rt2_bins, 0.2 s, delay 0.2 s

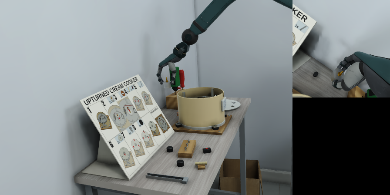R 207 -658 196, 12 0 -99, 3 -100 1, 35, tips 15 21 124, 24 71 125, 6 71 125. Base. Camera 1490 23 499, -82 -52 -25, -51 86 -10

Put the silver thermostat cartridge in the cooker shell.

0 131 165 133 128 128 133 200 128 128 128 128 128 128 128 128 128 128 128 128
